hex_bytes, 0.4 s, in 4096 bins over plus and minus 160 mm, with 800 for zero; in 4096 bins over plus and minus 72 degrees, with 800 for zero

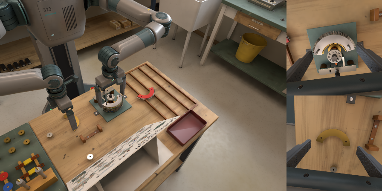R -288 767 502, 0 100 0, 65 0 -76, 128. L -94 753 619, 0 100 0, -75 0 -66, 123. Base. Camera 821, 7 76 65, 100 -9 0

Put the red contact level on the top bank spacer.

80080080080080080000085869E5168037FD801005800800800
